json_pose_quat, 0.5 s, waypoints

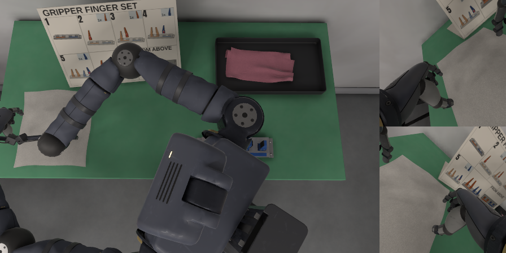R 534 21 48, 0 0 -100, 55 -83 0, 48, tips 15 3 124, 15 90 126, 6 43 74, -10 40 66, -21 39 60. L 699 132 47, 0 -1 -100, -56 83 -1, 49, tips 15 -3 124, 15 -90 126, 7 -43 74, -10 -40 66, -21 -39 60. Base. Camera 65 22 1040, 13 -21 -97, -83 -55 0
{"right": {"position": [0.534, 0.021, 0.048], "rotation": [0.000, 0.957, 0.290, 0.001], "gripper": 0.048, "thumb": [0.015, 0.003, 0.124], "index": [0.015, 0.090, 0.126], "middle": [0.006, 0.043, 0.074], "ring": [-0.010, 0.040, 0.066], "little": [-0.021, 0.039, 0.060]}, "left": {"position": [0.699, 0.132, 0.047], "rotation": [0.000, -0.292, 0.956, -0.003], "gripper": 0.049, "thumb": [0.015, -0.003, 0.124], "index": [0.015, -0.090, 0.126], "middle": [0.007, -0.043, 0.074], "ring": [-0.010, -0.040, 0.066], "little": [-0.021, -0.039, 0.060]}, "base": [0.000, 0.000, 0.000]}

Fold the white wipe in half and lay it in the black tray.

{"right": {"position": [0.532, 0.022, 0.014], "rotation": [0.001, 0.956, 0.295, -0.003], "thumb": [0.015, 0.004, 0.124], "little": [-0.021, 0.040, 0.059]}, "left": {"position": [0.697, 0.135, 0.015], "rotation": [0.002, -0.296, 0.955, 0.002], "gripper": 0.048, "middle": [0.007, -0.044, 0.074]}}
